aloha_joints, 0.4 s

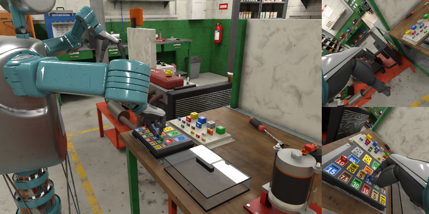R joints 105 57 -120 133 -149 71 -81, 460 -227 56, 8 -1 -100, 99 -8 9, 0, tips 15 40 123, 16 59 125, 6 45 63. L joints 98 47 -56 128 73 -109 71, 442 187 288, 0 0 -100, -100 0 0, 96, tips 15 12 123, 21 -106 124, 4 -106 125. Torso joints 287. Base. Camera 72 -958 480, 45 82 -36, 87 -49 -2
[1.704, 0.816, -0.974, 2.230, 1.270, -1.894, 1.232, 1.00, 0.015, 0.012, 0.123, 0.021, -0.106, 0.124, 0.004, -0.106, 0.125, 1.828, 0.989, -2.092, 2.324, -2.603, 1.234, -1.422, 0.00, 0.015, 0.040, 0.123, 0.016, 0.059, 0.125, 0.006, 0.045, 0.063, 0.287, 0.000, 0.000, 0.000]

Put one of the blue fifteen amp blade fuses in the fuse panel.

[1.704, 0.817, -0.975, 2.230, 1.269, -1.894, 1.233, 1.00, 0.015, 0.012, 0.123, 0.021, -0.106, 0.124, 0.004, -0.106, 0.125, 1.857, 1.001, -2.081, 2.329, -2.563, 1.224, -1.459, 0.00, 0.015, 0.040, 0.123, 0.016, 0.060, 0.124, 0.006, 0.045, 0.063, 0.288, 0.000, 0.000, 0.000]
